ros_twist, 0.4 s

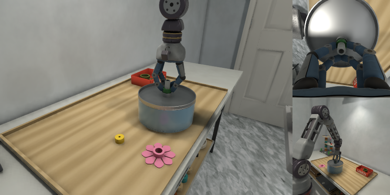R 763 123 130, 0 0 -100, 96 27 0, 21, tips 18 -18 146, 18 19 146, -18 5 141, -18 -6 141. Base. Camera 509 640 362, 50 -75 -44, -83 -56 1

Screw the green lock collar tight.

twist: {linear: {x: -0.034, y: 0.011, z: -0.002}, angular: {x: 0.00, y: -0.01, z: -2.21}}
gripper: {position: 0.006}
thumb: {thumb_x: 0.000, thumb_y: 0.000, thumb_z: 0.000}
index: {index_x: 0.000, index_y: 0.000, index_z: 0.000}
middle: {middle_x: 0.000, middle_y: 0.000, middle_z: 0.000}
ring: {ring_x: 0.000, ring_y: 0.000, ring_z: 0.000}
cmd_vel: {linear: {x: 0.000, y: 0.000}, angular: {z: 0.000}}
